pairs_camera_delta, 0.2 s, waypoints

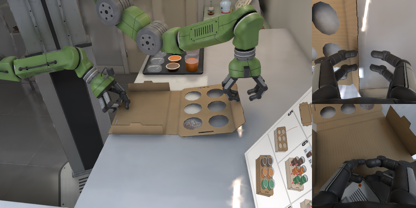R -110 11 943, 72 68 13, -38 55 -74, 0, tips 0 -2 145, 18 11 108, -18 11 108, -18 -11 108. L 290 -19 858, 16 82 55, 98 -6 -20, 28, tips 18 22 131, 18 -22 131, -18 -22 130, -18 22 131. Base. Camera 545, -9 -82 -56

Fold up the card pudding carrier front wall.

R: position x=-19 y=-5 z=-1 rotation rx=+0.3 ry=-0.2 rz=+0.3 grip=+9 thumb thumb_x=-2 thumb_y=-11 thumb_z=+4 index index_x=+0 index_y=+0 index_z=+0 middle middle_x=+0 middle_y=+0 middle_z=+0 ring ring_x=+0 ring_y=+0 ring_z=+0 | L: position x=+1 y=+0 z=+0 grip=-1 thumb thumb_x=+0 thumb_y=+0 thumb_z=+0 index index_x=+0 index_y=+1 index_z=+0 middle middle_x=+0 middle_y=+0 middle_z=+0 ring ring_x=+0 ring_y=+0 ring_z=+0 | base forward=+0 left=+0 turn_left=+0.0
